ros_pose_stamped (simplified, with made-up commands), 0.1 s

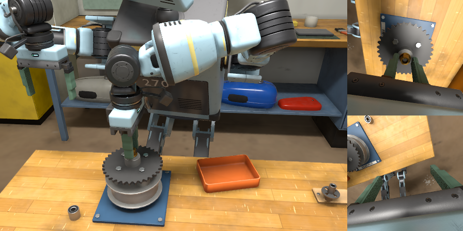R 429 -238 1024, 0 1 -100, 1 -100 -1, 110. L 497 -1 932, -1 0 -100, 100 7 -1, 30. Base. Camera 1024 226 1344, -85 -20 -49, -23 97 0
right_pose: {position: {x: 0.4287, y: -0.2382, z: 1.0238}, orientation: {x: -1.000, y: -0.003, z: -0.002, w: 0.004}}
right_gripper: {position: 0.1100}
left_pose: {position: {x: 0.4969, y: -0.0012, z: 0.9319}, orientation: {x: -0.683, y: -0.731, z: 0.002, w: 0.002}}
left_gripper: {position: 0.0296}
base: {forward: 0.0000, left: 0.0000, turn_left: 0.000}

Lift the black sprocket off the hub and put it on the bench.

left_pose: {position: {x: 0.4963, y: -0.0013, z: 0.9341}, orientation: {x: -0.816, y: -0.578, z: 0.003, w: 0.000}}
base: {forward: -0.0003, left: 0.0002, turn_left: 0.000}
